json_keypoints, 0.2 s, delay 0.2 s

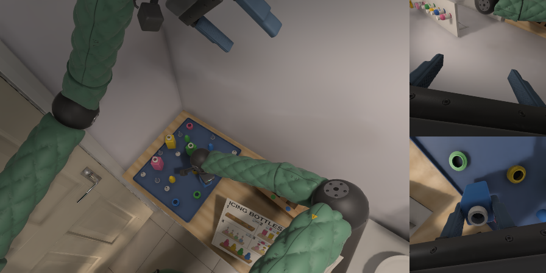R 688 -156 104, 0 0 -100, 72 70 0, 43. L 660 -281 913, 0 -75 -67, 42 61 -68, 110. Base. Camera 335 -315 1169, 46 17 -87, 25 -97 -6
{"right": {"points": [688.1, -156.0, 224.1, 665.4, -178.5, 104.2, 711.0, -134.3, 104.1]}, "left": {"points": [659.5, -191.7, 992.6, 687.0, -241.9, 868.7, 632.7, -320.6, 956.8]}, "base": [0.0, 0.0, 0.000]}

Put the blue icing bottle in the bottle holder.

{"right": {"points": [687.5, -229.5, 261.2, 670.0, -249.1, 141.1, 705.9, -210.2, 141.2]}, "left": {"points": [657.9, -192.1, 993.2, 685.4, -242.2, 869.3, 631.1, -321.0, 957.3]}, "base": [-0.1, 0.1, 0.000]}
